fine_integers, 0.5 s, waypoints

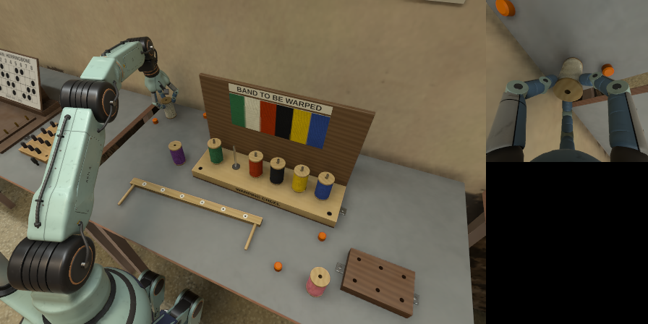R 649 235 81, 20 0 -98, -50 86 -10, 40, tips 0 -25 146, 25 15 146, -25 15 146. Base. Camera -62 -487 753, 59 31 -75, 43 -90 -4
64902,23497,8149,-7735,28420,-785,4004,0,-2530,14620,2509,1507,14594,-2533,1511,14626,0,0,0

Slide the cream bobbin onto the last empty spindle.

58668,17456,12354,-7606,28441,-794,2537,0,-1430,14220,1309,707,14094,-1215,630,14123,12,-21,-3
